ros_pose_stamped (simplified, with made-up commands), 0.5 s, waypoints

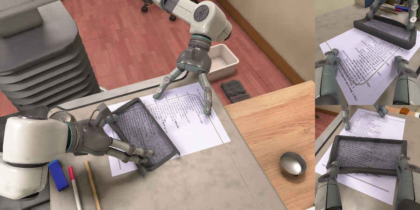R 557 119 55, -6 70 -71, 99 13 5, 126, tips 0 -75 145, 12 74 147, -12 74 147. L 535 292 46, 47 -67 -57, -84 -54 -6, 126, tips 0 75 146, 12 -74 147, -12 -74 147. Camera 875 51 571, -55 27 -79, 51 86 -7
right_pose: {position: {x: 0.5570, y: 0.1194, z: 0.0552}, orientation: {x: -0.603, y: -0.701, z: -0.267, w: 0.272}}
right_gripper: {position: 0.1261}
right_thumb: {thumb_x: 0.0000, thumb_y: -0.0751, thumb_z: 0.1455}
right_index: {index_x: 0.0115, index_y: 0.0736, index_z: 0.1467}
right_middle: {middle_x: -0.0115, middle_y: 0.0738, middle_z: 0.1467}
left_pose: {position: {x: 0.5348, y: 0.2919, z: 0.0464}, orientation: {x: 0.771, y: -0.437, z: 0.417, w: 0.200}}
left_gripper: {position: 0.1261}
left_thumb: {thumb_x: 0.0000, thumb_y: 0.0749, thumb_z: 0.1456}
left_index: {index_x: 0.0115, index_y: -0.0741, index_z: 0.1465}
left_middle: {middle_x: -0.0115, middle_y: -0.0745, middle_z: 0.1467}

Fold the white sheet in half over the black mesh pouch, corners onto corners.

right_pose: {position: {x: 0.5566, y: 0.1198, z: 0.0558}, orientation: {x: -0.602, y: -0.701, z: -0.268, w: 0.271}}
right_thumb: {thumb_x: 0.0000, thumb_y: -0.0749, thumb_z: 0.1456}
right_middle: {middle_x: -0.0115, middle_y: 0.0736, middle_z: 0.1468}
left_pose: {position: {x: 0.5074, y: 0.3081, z: 0.0414}, orientation: {x: 0.832, y: -0.310, z: 0.441, w: 0.130}}
left_thumb: {thumb_x: 0.0000, thumb_y: 0.0752, thumb_z: 0.1454}
left_middle: {middle_x: -0.0115, middle_y: -0.0732, middle_z: 0.1473}
